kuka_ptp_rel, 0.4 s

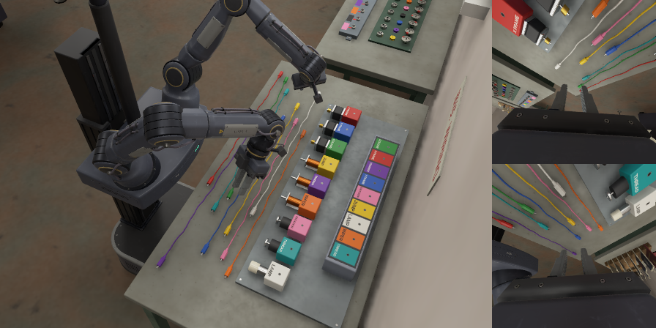R joints -18 45 18 85 -44 97 -2, 438 -112 183, -18 -52 -84, 81 -56 17, 26. L joints 2 30 -5 90 -51 76 -37, 459 403 173, -18 51 -84, -81 -56 -16, 26. Torso joints 518. Base. Camera 768 -756 1262, -26 54 -80, 90 43 0

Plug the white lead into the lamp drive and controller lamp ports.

R: PTP_REL {A1 -4.01, A2 10.80, A3 -1.03, A4 -4.24, A5 -6.85, A6 1.95, A7 -8.51}
L: PTP_REL {A1 3.26, A2 4.59, A3 -3.35, A4 2.38, A5 -12.13, A6 -8.12, A7 -7.42}
